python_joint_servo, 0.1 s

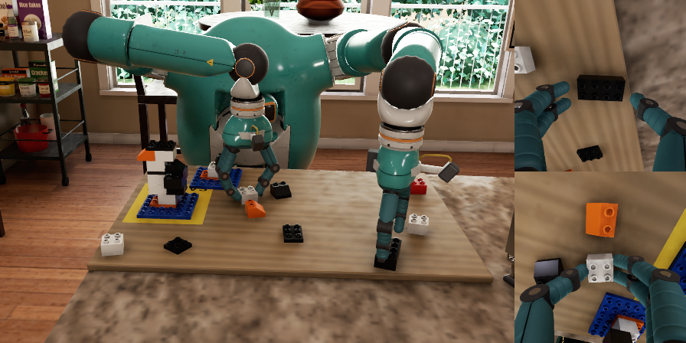R joints 123 44 -86 99 104 -82 154, 460 -11 34, 1 0 -100, 27 -96 0, 27, tips 0 -22 145, 12 22 146, -12 22 146. L joints 121 40 -101 39 -63 88 -2, 671 197 51, -1 -1 -100, 92 -39 0, 75, tips 0 47 145, 12 -46 147, -12 -45 147. Torso joints 420. Base. Camera 1361 -25 438, -93 3 -38, 3 100 1
right.servo_j([2.139, 0.761, -1.494, 1.730, 1.819, -1.429, 2.695])
right.gripper.move(0.027)
right.move_thumb(0.000, -0.022, 0.145)
right.move_index(0.012, 0.022, 0.146)
right.move_middle(-0.012, 0.022, 0.146)
left.servo_j([2.118, 0.706, -1.763, 0.680, -1.099, 1.531, -0.029])
left.gripper.move(0.075)
left.move_thumb(0.000, 0.047, 0.145)
left.move_index(0.012, -0.046, 0.147)
left.move_middle(-0.012, -0.045, 0.147)
torso.move(0.420)
base.move(0.000, 0.000, 0.000)

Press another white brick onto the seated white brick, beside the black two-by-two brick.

right.servo_j([2.138, 0.762, -1.495, 1.731, 1.818, -1.428, 2.695])
right.gripper.move(0.011)
right.move_thumb(0.000, 0.002, 0.134)
right.move_index(0.012, 0.003, 0.139)
right.move_middle(-0.012, 0.003, 0.140)
